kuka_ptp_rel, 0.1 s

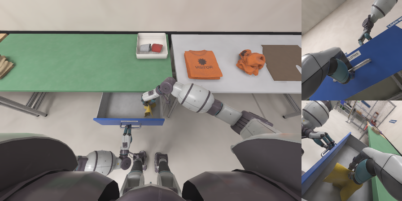R joints 39 37 -61 109 65 -58 -37, 457 17 784, 0 3 -100, 1 100 3, 0, tips 23 51 152, 33 72 155, 6 70 154. L joints 16 40 -95 87 -97 -101 132, 300 171 676, 93 -1 -37, -37 0 -93, 0, tips 21 -50 152, 26 -63 154, 7 -56 151. Torso joints 554. Base. Head 0 63. Camera 111 0 1514, 45 0 -89, 0 -100 0

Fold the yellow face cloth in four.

R: PTP_REL {A1 -0.13, A2 -0.26, A3 -0.06, A4 -0.39, A5 0.02, A6 0.31, A7 -0.27}
